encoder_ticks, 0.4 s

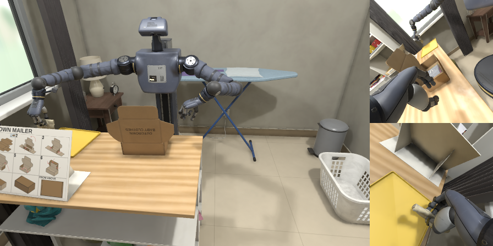R joints 65 76 -58 75 82 -71 1, 531 -571 147, -21 2 -98, 97 -8 -21, 10, tips 14 31 123, 23 56 125, 3 56 125, -10 43 56, -22 41 51. L joints 46 60 -34 102 111 -82 -54, 467 242 172, 1 -17 -98, -5 98 -17, 26, tips 15 -26 124, 23 -67 125, 6 -67 125, -10 -40 66, -21 -39 60. Torso joints 621. Base. Camera 1597 385 745, -87 -13 -47, -12 99 -3
2792,2915,1385,2896,2980,1240,2061,10,14,31,123,23,56,125,3,56,125,-10,43,56,-22,41,51,2568,2732,1662,3213,3314,1120,1433,26,15,-26,124,23,-67,125,6,-67,125,-10,-40,66,-21,-39,60,621,0,0,2048

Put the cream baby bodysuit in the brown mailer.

2787,2926,1413,3002,3049,1221,1973,0,16,58,113,20,41,118,5,41,117,-10,43,56,-21,41,51,2568,2733,1663,3214,3314,1120,1433,26,15,-26,124,23,-67,126,6,-67,125,-10,-41,66,-21,-39,59,620,0,0,2048
